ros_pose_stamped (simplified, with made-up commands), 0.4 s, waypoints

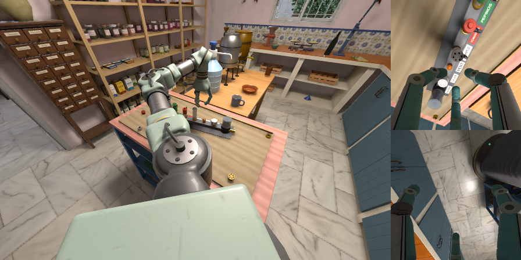R 397 -381 267, 0 0 -100, 0 100 0, 142, tips 0 -82 147, 71 41 147, -71 41 147. L 189 736 173, -1 1 -100, -36 93 1, 39, tips 0 28 147, 24 -14 146, -24 -14 146. Base. Head 80 43. Camera 38 83 578, 13 72 -68, 98 -18 0
right_pose: {position: {x: 0.3965, y: -0.3805, z: 0.2675}, orientation: {x: 0.000, y: -1.000, z: 0.000, w: 0.001}}
right_gripper: {position: 0.1421}
right_thumb: {thumb_x: 0.0000, thumb_y: -0.0818, thumb_z: 0.1467}
right_index: {index_x: 0.0707, index_y: 0.0408, index_z: 0.1467}
right_middle: {middle_x: -0.0707, middle_y: 0.0408, middle_z: 0.1467}
left_pose: {position: {x: 0.1886, y: 0.7358, z: 0.1734}, orientation: {x: 0.183, y: -0.983, z: -0.004, w: 0.003}}
left_gripper: {position: 0.0391}
left_thumb: {thumb_x: 0.0000, thumb_y: 0.0277, thumb_z: 0.1465}
left_index: {index_x: 0.0241, index_y: -0.0137, index_z: 0.1462}
left_middle: {middle_x: -0.0237, middle_y: -0.0136, middle_z: 0.1465}
base: {forward: 0.0000, left: 0.0000, turn_left: 0.000}
head: {pan: 1.392, tilt: 0.749}

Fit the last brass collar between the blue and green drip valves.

right_pose: {position: {x: 0.3962, y: -0.3806, z: 0.2678}, orientation: {x: 0.000, y: -1.000, z: 0.000, w: 0.001}}
left_pose: {position: {x: 0.3301, y: 0.6620, z: 0.1563}, orientation: {x: 0.142, y: -0.990, z: -0.002, w: 0.003}}
left_gripper: {position: 0.0390}
left_index: {index_x: 0.0233, index_y: -0.0138, index_z: 0.1459}
left_middle: {middle_x: -0.0236, middle_y: -0.0137, middle_z: 0.1462}
base: {forward: -0.0001, left: 0.0001, turn_left: 0.000}
